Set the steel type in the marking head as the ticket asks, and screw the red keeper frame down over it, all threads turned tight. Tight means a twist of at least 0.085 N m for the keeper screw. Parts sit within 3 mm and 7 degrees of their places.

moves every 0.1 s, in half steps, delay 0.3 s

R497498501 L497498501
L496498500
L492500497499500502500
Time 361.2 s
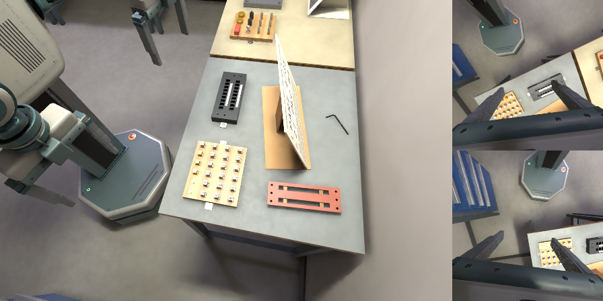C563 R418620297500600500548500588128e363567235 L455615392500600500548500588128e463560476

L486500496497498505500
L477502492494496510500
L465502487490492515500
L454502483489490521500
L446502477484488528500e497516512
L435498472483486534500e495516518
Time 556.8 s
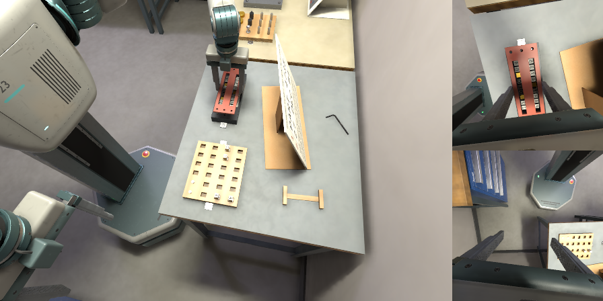C563 R426620258500600500537500593128e380570190 L493671401500600500598500481075e470591482

hold
hold
L498494496
hold
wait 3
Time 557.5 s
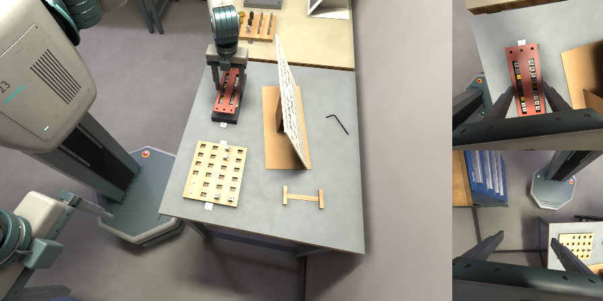C563 R426620258500600500537500593128e380570190 L493671402500600500598500480075e470591483

L498498499500502500500
L499502497
L498506499
L498508499
L497510501
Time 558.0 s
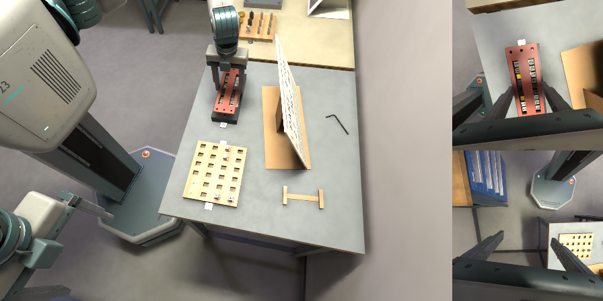C563 R426620258500600500537500593128e380570190 L493671401500600500598500480075e470592482

L497510501
L497512501
L497512501
L498512499
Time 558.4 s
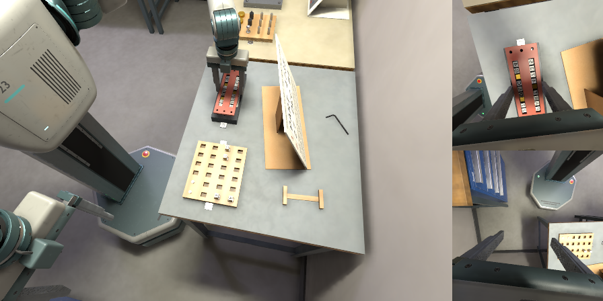C563 R426620258500600500537500593128e380570190 L493673401500600500598500480075e470592482

L498512499
hold
L498502499
hold
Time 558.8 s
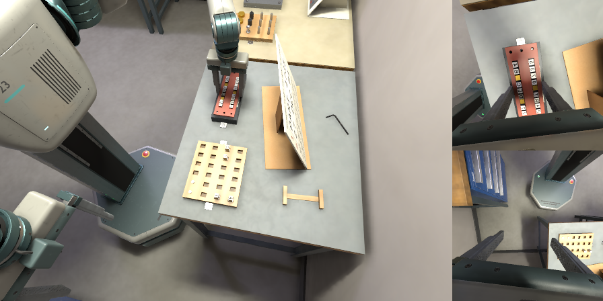C563 R426620258500600500537500593128e380570190 L493676401500600500598500480075e470593482

hold
hold
L497498501500500500510
hold
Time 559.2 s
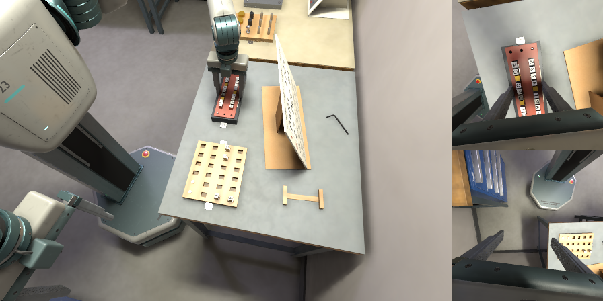C563 R426620258500600500537500593128e380570190 L493678401500600500598500480075e471594482

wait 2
L497488501
L497468501
L495452492500498500500
L491450480500492500500
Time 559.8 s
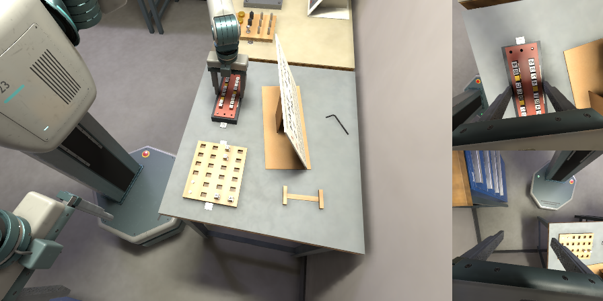C563 R426620258500600500537500593128e380570190 L493678401500600500598500480085e471594482

L482462453500488500460
L470478417500484500460
L461492387500482500460
L455498369500482500464e592516386
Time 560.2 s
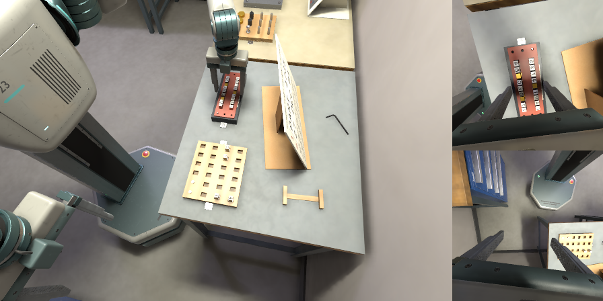C563 R426620258500600500537500593128e380570190 L493672400500600500598500481085e471592482

L451500364500482500500e592518371
L450500363500482500500
L448502362500484500500
L448502362500484500500
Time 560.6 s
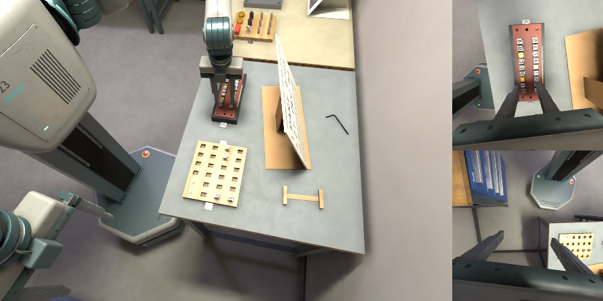C563 R426620258500600500537500593128e380570190 L488670386500600500599500490037e481594470

L448502362500482500500
L451502362500482500500
L451502362497482501500
L450500363497482501500e528518337
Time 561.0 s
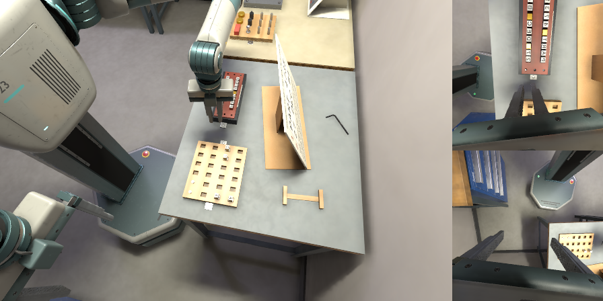C563 R426620258500600500537500593128e380570190 L480670364500600501600500499019e494598447

L448500362497482501500
L450500363498482499500
L452502372498484499500
L458502388498484499500
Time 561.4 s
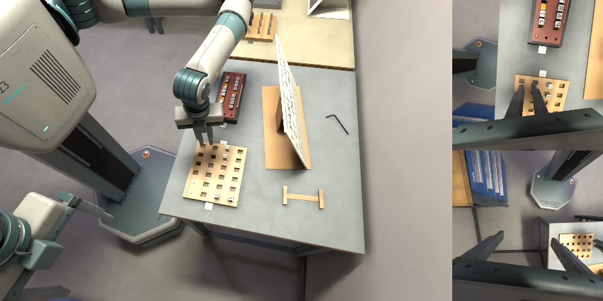C563 R426620258500600500537500593128e380570190 L473671342500600501600500509019e501602422

L468508413498482499500
L478518441497482501500
L487530465497484501500
L494538484
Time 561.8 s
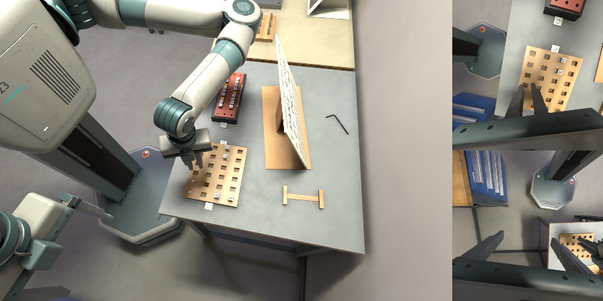C563 R426620258500600500537500593128e380570190 L466671322500600501598500518019e502604398

L496534495500496500500
L497522501
L499510502
hold
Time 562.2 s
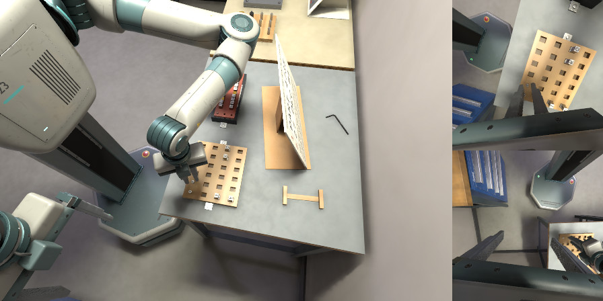C563 R426620258500600500537500593128e380570190 L463675314500600500596500527019e501608390

hold
hold
hold
hold
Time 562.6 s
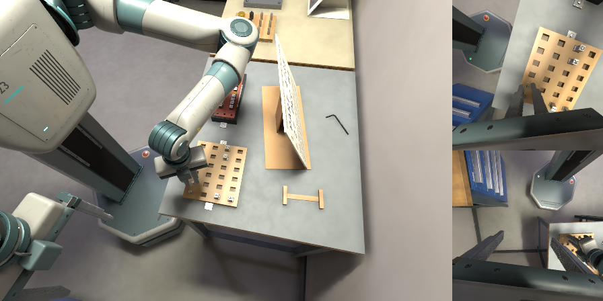C563 R426620258500600500537500593128e380570190 L463678313500600500596500527019e500610389

L500498504
L501500506
hold
L500500504
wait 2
L498504503
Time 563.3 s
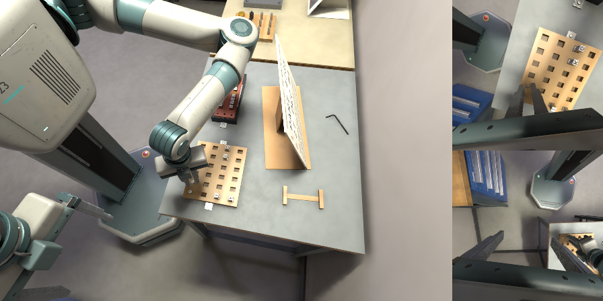C563 R426620258500600500537500593128e380570190 L463678314500600500596500527019e500610390

L498510503
L499512502
L499512502
hold
hold
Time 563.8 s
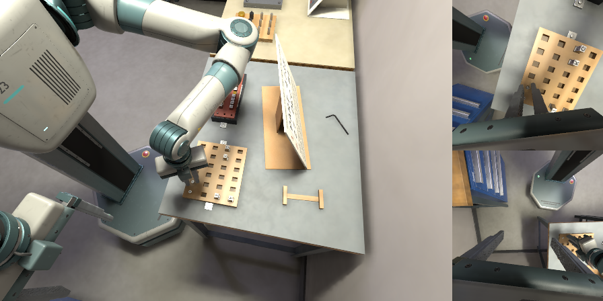C563 R426620258500600500537500593128e380570190 L463680314500600500596500527019e500610390

hold
L499498502500500500480
hold
hold
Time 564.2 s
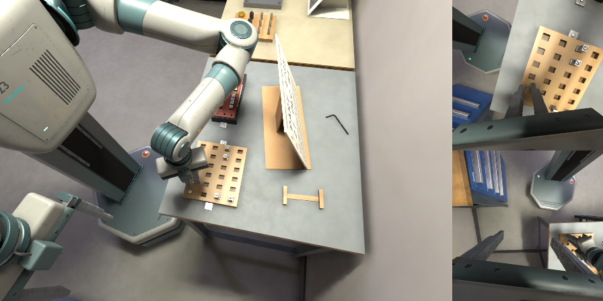C563 R426620258500600500537500593128e380570190 L463681314500600500596500527019e500611390

hold
L499496502
L499484502
L498470503
L500450507
L503436514
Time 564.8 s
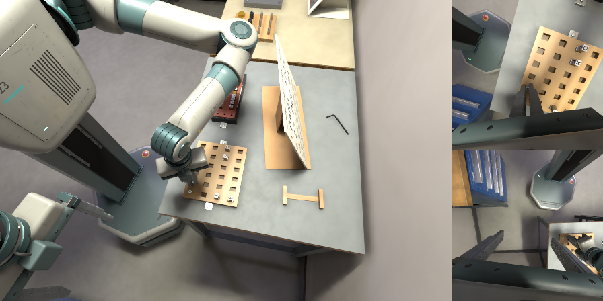C563 R426620258500600500537500593128e380570190 L463681314500600501596500527008e500611390

L512438534
L521448556e515458562
L532468587
L541482607
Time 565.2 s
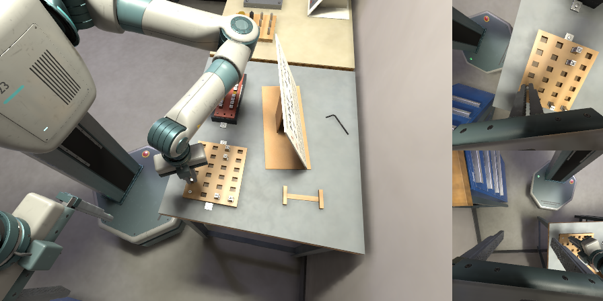C563 R426620258500600500537500593128e380570190 L463675315500600500596500527008e501608390

L545492619
L547496623
L546498625500500500500
L546498625
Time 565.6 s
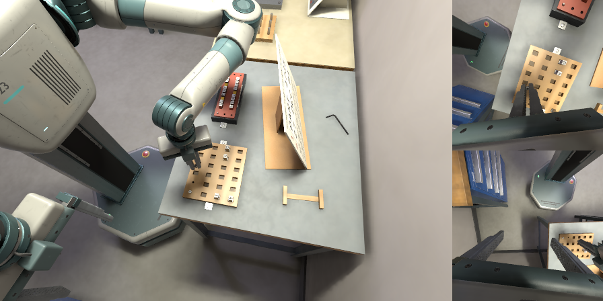C563 R426620258500600500537500593128e380570190 L467668325500600500596500527008e503602402

L546500625
L548500626
L548500626
L547498623
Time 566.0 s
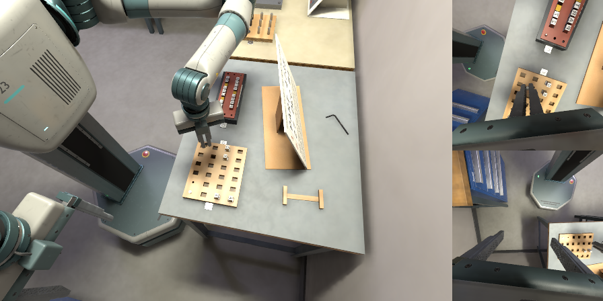C563 R426620258500600500537500593128e379570190 L475668344500600500596500527008e501601425

L542498612e446478618
L536498596
L526502571
L516508546
